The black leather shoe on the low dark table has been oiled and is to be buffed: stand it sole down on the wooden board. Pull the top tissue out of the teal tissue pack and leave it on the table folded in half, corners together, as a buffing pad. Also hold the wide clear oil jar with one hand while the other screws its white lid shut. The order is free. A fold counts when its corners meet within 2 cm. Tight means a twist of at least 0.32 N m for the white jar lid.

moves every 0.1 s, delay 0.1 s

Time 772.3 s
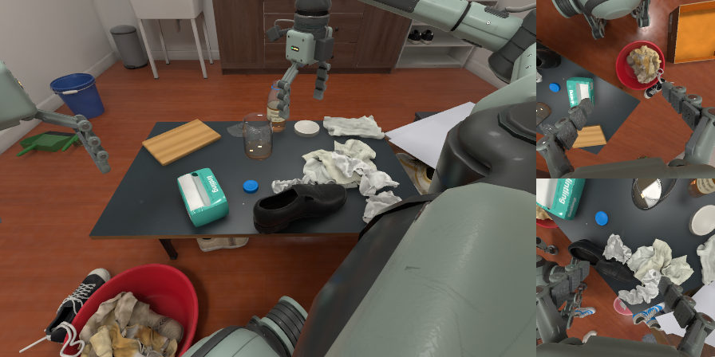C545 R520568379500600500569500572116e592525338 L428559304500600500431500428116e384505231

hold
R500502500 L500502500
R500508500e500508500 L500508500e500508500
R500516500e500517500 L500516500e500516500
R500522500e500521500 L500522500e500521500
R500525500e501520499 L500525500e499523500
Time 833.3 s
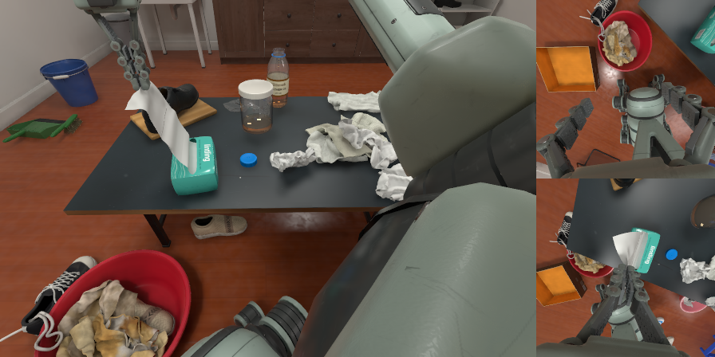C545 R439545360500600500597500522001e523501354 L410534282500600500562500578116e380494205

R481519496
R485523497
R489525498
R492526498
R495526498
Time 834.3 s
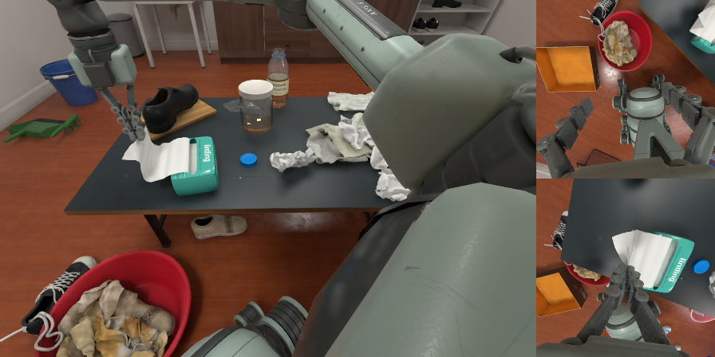C545 R429572358500600500597500522001e514510354 L410534282500600500562499578116e380494205

R497524499
R494523498
R491521498
R490518498
R489517498
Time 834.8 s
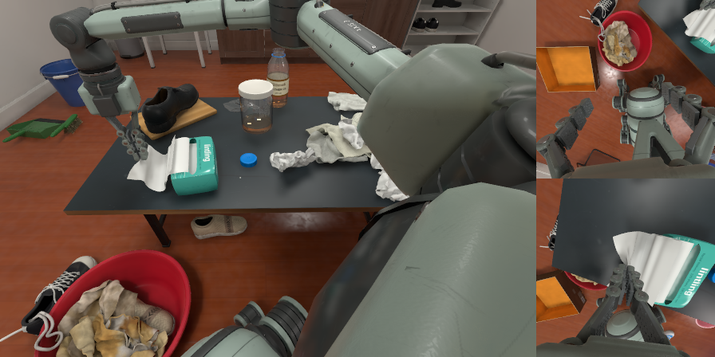C545 R425585357500600500597500522001e511517354 L410534282500600500562499578116e380494205

R489517497
R489517497
R490516498e488504496
R491514499
R493511499
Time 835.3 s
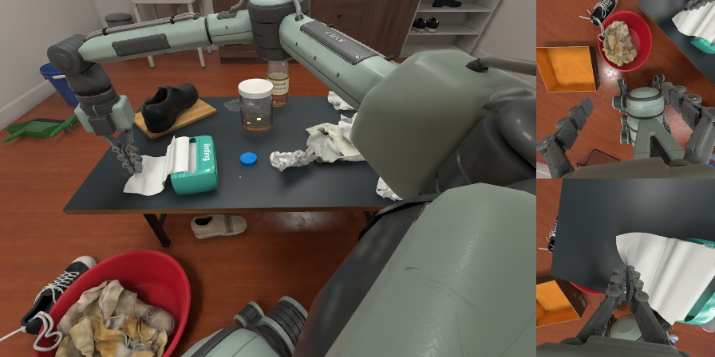C545 R420594356500600500597500522001e504520352 L410533282500600500562499578116e380493205

R495508499500500501518
R498505499
hold
hold
R500500500
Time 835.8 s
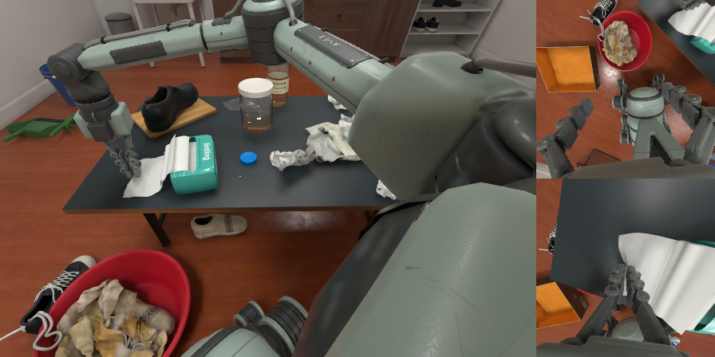C545 R418596355499600500597501522008e502522351 L410533282500600500562499578116e380494205

hold
R500499500
R500492500
R500484500
R501477500
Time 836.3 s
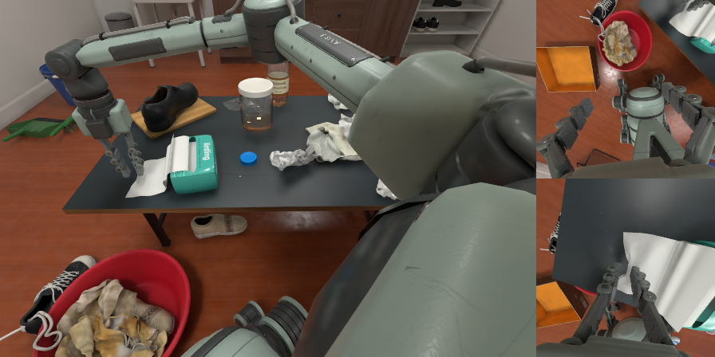C545 R418594355499600500597501522019e502521352 L410533282500600500562499578116e380494205

R503474500500500499531
R510473502
R519475505
R526478507e528488508
R530482507e531489508
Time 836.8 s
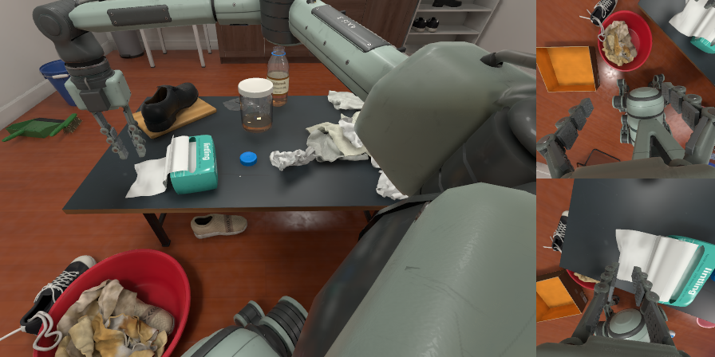C545 R424580357500600500597500522031e508515353 L410533282500600500562499578116e380494205

R529488507e529492506
R527494506
R522497505
R516498503
R508500502
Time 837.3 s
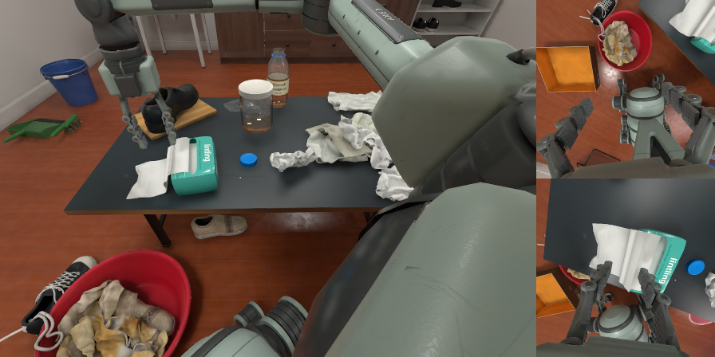C545 R438576360499600500597501522050e523513356 L410534282500600500562499578116e380494205

hold
R500501500
hold
hold
R500500500
R501502500
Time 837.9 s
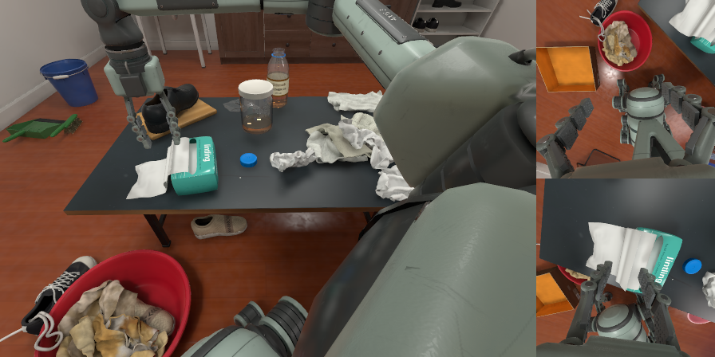C545 R440576360500600500597500522050e525513357 L410534282500600500562499578116e380494205

R501506501
R502511501
R503513501
R502512501
R500511500
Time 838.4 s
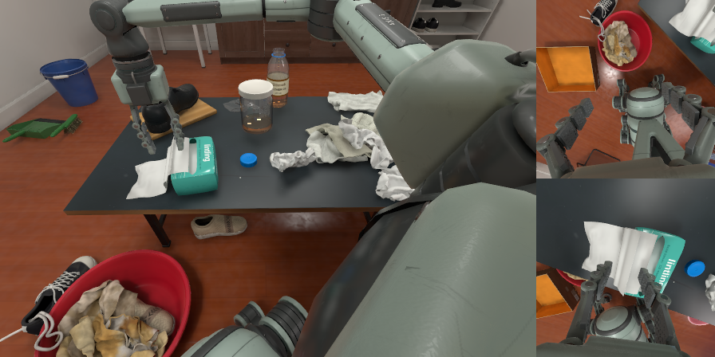C545 R441581361500600500597500522050e525515357 L410534282500600500562499578116e380494205

R500509500
R500507500
R500504500
hold
hold
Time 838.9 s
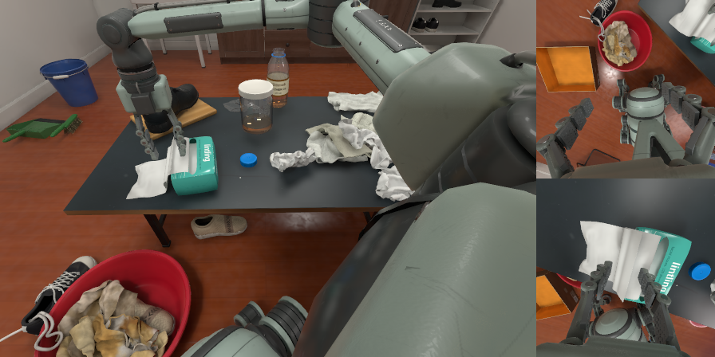C545 R441585361500600500597500522050e525517357 L410534282500600500562499578116e380494205

R500500500500500501460
R500500500500500501460
R500500500500500500460
R500500500
hold
hold
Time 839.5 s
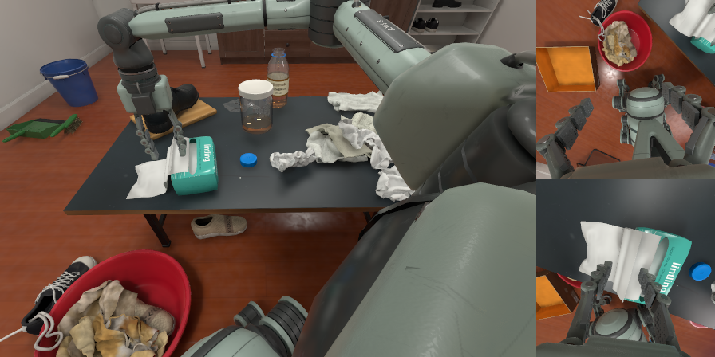C545 R441585361499600500597501522050e526517357 L410534282500600500562499578116e380494205

hold
R500500500500500500460
R500500500500500500470
hold
hold
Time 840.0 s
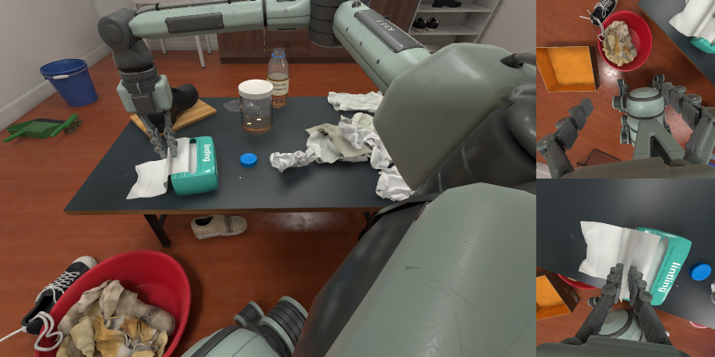C545 R441585361500600500597500522010e526517357 L410534282500600500562499578116e380494205

hold
hold
hold
hold
hold
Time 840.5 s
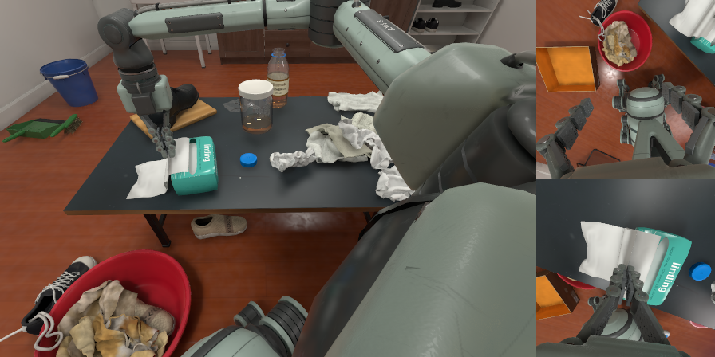C545 R441585361500600500597500522001e526517357 L410534282500600500562499578116e380494205

R494498499
R488497497
R484496496
R481495496e481494496
R479498495
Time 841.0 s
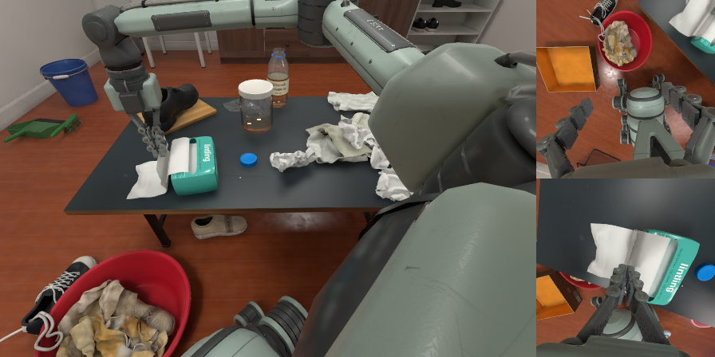C545 R435583359500600500597500522001e521517357 L410534282500600500562500578116e380494205

R479501495
R481506496
R482509496
R482513496
R484514496
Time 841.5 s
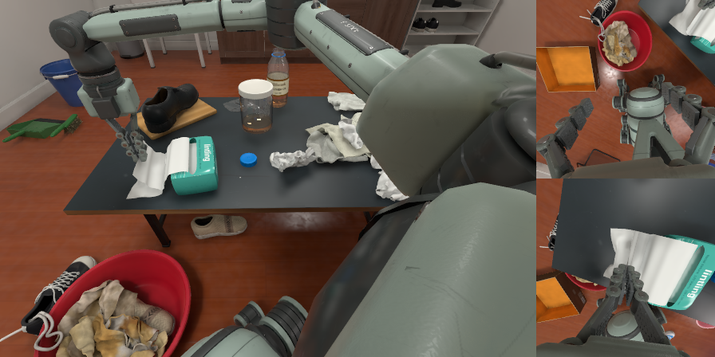C545 R424586357500600500597500522001e510517354 L410533282500600500562500578116e380494205

R487513497
R489513498
R490514498
R491514498
R492512498
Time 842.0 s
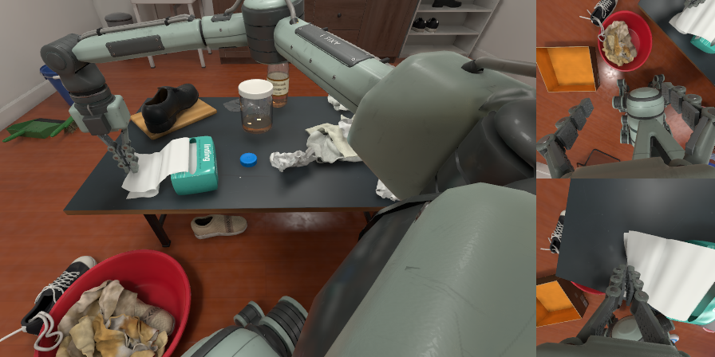C545 R417594355500600500597500522001e502521351 L410533282500600500562500578116e380494205

R494509499
hold
hold
hold
R500500500
hold
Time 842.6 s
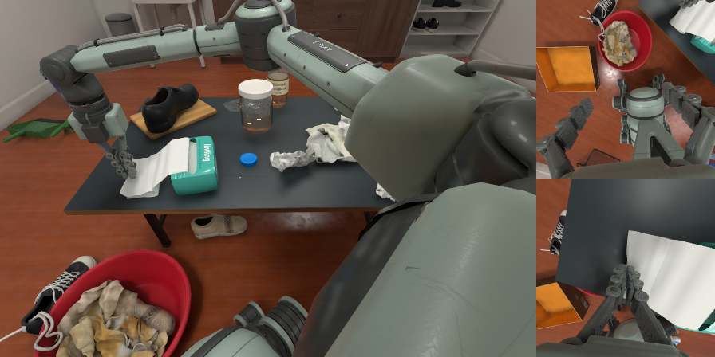C545 R415597355500600500597500522001e499523350 L410533282500600500562499578116e380494205

hold
R500503500
R501505500500500500517
R501504500
hold
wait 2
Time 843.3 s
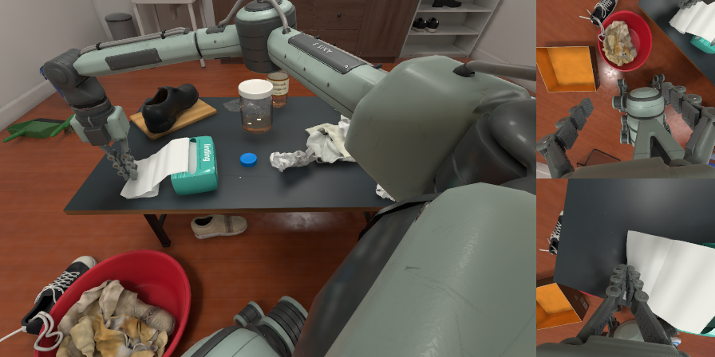C545 R415598355500600500597500522001e500524350 L410533282500600500562499578116e380494205

hold
hold
hold
R500499500
R499494500
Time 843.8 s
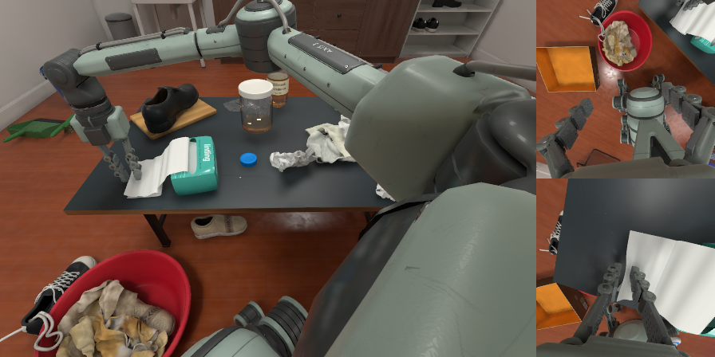C545 R415598355500600500597500522018e500524350 L410533282500600500562499578116e380494205

R499487501500500500517e498490499
R500481504
R503478507
R505480509
R505486508
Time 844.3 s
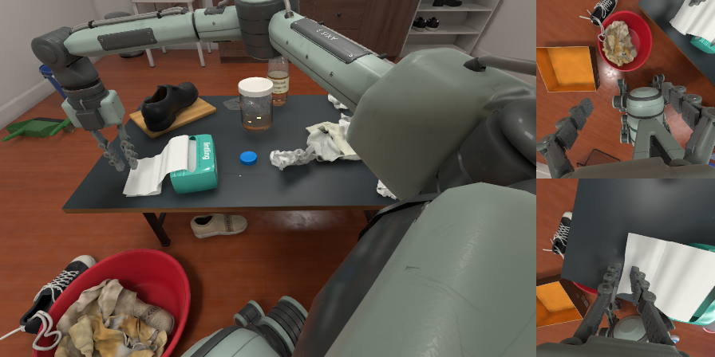C545 R416589357499600500597501522019e500518351 L410532282500600500562499578116e380494205

R503493505
hold
hold
hold
hold
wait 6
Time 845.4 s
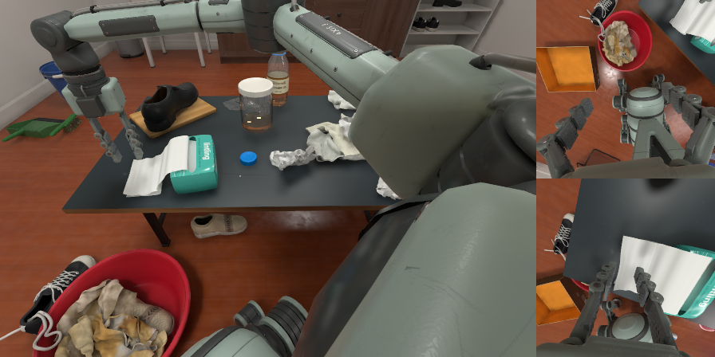C545 R417585359500600500597500522035e502517351 L410532282500600500562499578116e380494205

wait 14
R500501502
R501505507
R501510513
R501514519
R502517521
R502518516
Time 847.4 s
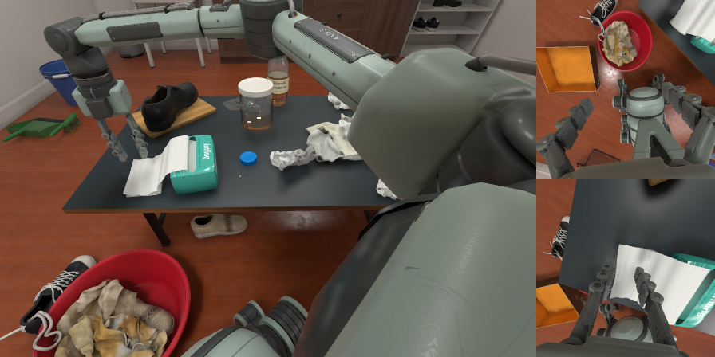C545 R417589364500600500597500522035e501520351 L410532282500600500562499578116e380494205

R500518508
R500515503
R500512500
R500508500
hold
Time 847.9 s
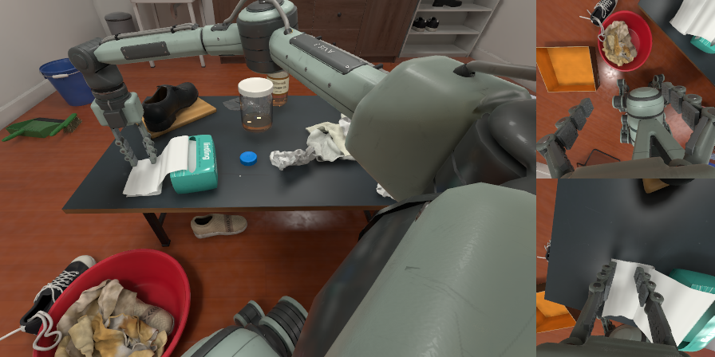C545 R418598369500600500597500522035e500525351 L410532282500600500562499578116e380494205

R500494500
R500486498
R502483489e506488502
R505487478e509488503
R507494471e511493504
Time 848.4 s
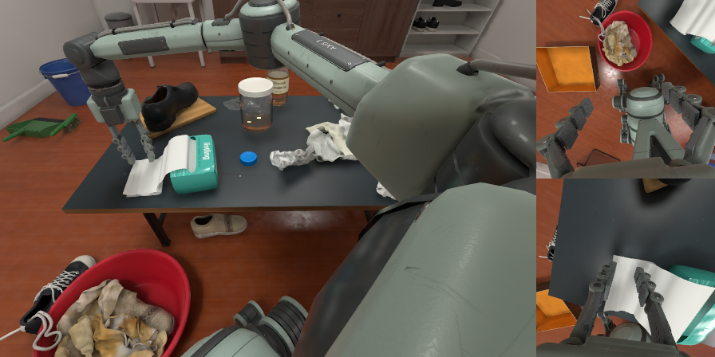C545 R418594367499600500597501522035e502522351 L410532282500600500562499578116e380494205

R508498468e511496504
R508499467e508496503
R507502467e507498502
R506505472e502501501
R505509478e500502500
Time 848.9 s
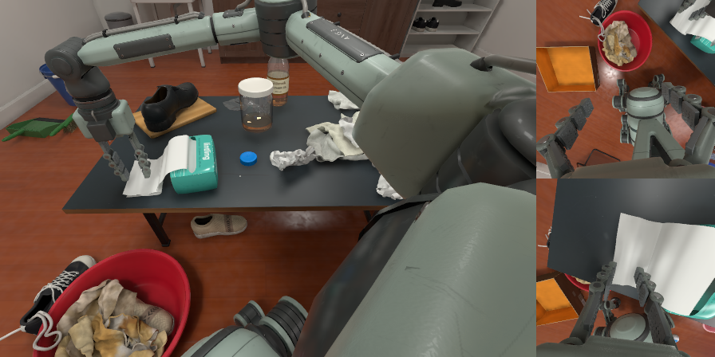C545 R422593349499600501597501522035e507519353 L410533282500600500562499578116e380494205

R503514487
R501513496
R500510500
R500506500
R500496500
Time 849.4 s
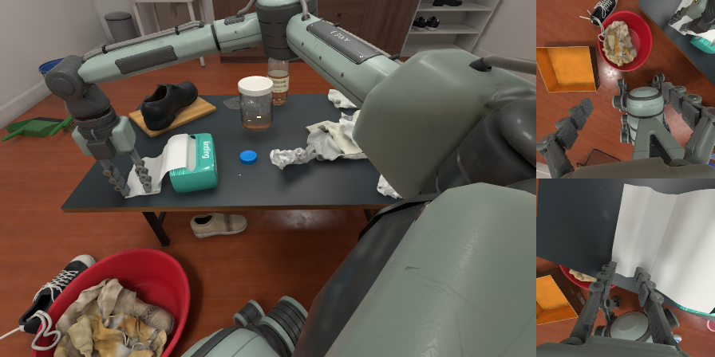C545 R424598343500600500597500522035e507521353 L410531282500600500562499578116e380493205

R500487501
R499478505
R498473510
R498472517
R497472521e499488499
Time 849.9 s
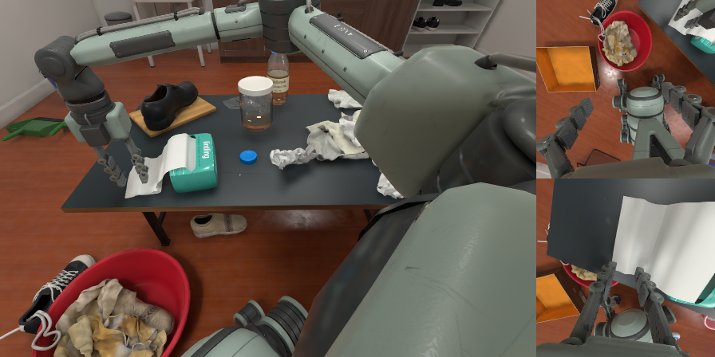C545 R423589345499600500597501522035e508517353 L410531282500600500562499578116e380493205

R497477518e497487498
R497483513
R499492507
hold
hold
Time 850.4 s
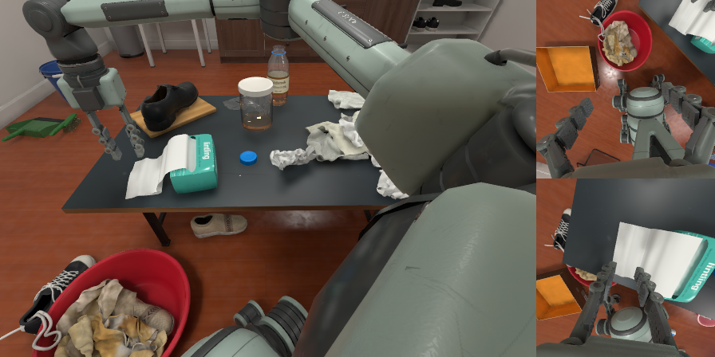C545 R422579354500600500597501522035e507513353 L410532282500600500562499578116e380494205

hold
R507492500500500500540e507492502 Le499496499
R514483499500500500540
R519476499500500500540
R523474499500500500540
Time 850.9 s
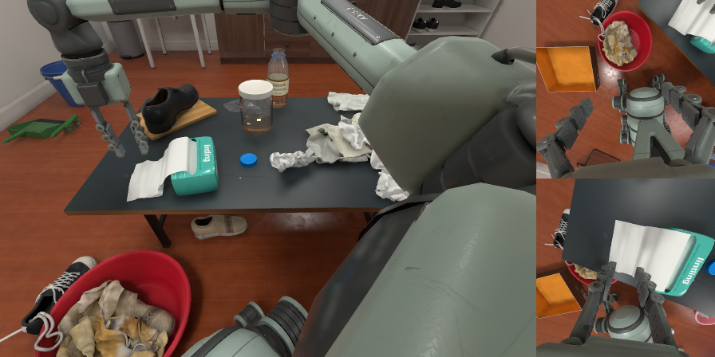C545 R426576353499600500597501522040e510512354 L410534282500600500562499578116e380494205

R525470499500500500540
R524470498499500499540
R524471498499500499540
R524472499500500499531e521487500
R520477499e517488499
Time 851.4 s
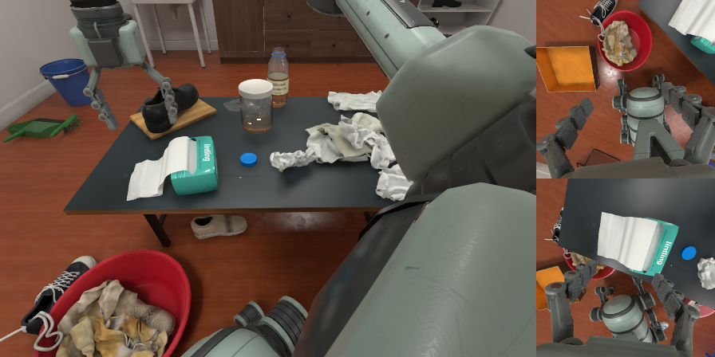C545 R440559353499600500597501523105e524506355 L410534282500600500562499578116e380494205

R514483499
R507492500
R502497500
R500500500
hold
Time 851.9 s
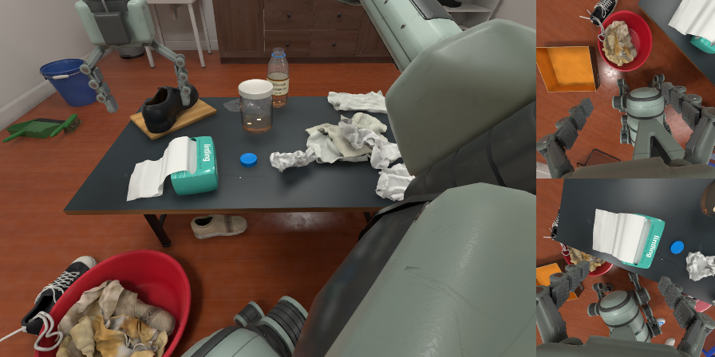C545 R445553352500600500597500522116e530503355 L410534282500600500562499578116e380494205

hold
hold
hold
hold
hold
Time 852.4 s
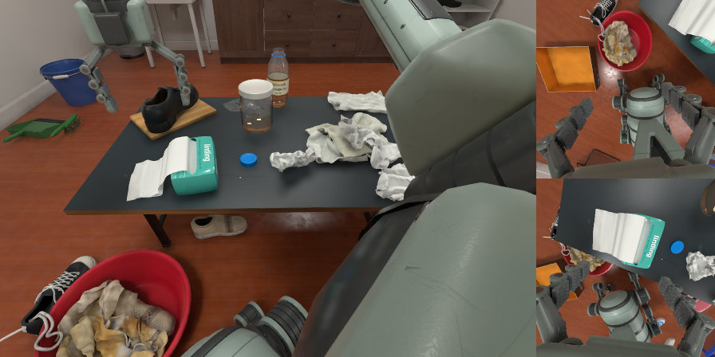C545 R445553352500600500597500522116e530503355 L410534282500600500562499578116e380494205

hold
hold
hold
hold
hold
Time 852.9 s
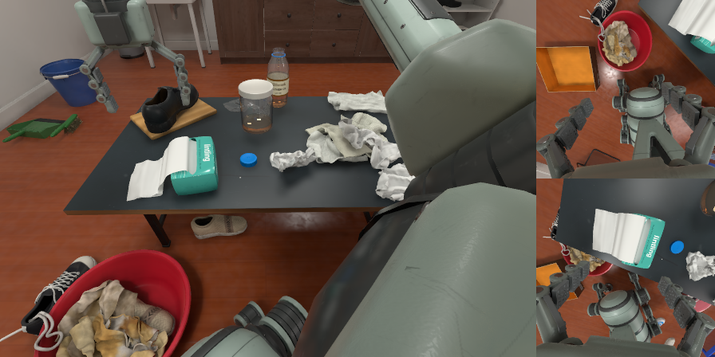C545 R445553352500600500597500522116e529503355 L410534282500600500562499578116e380494205

done
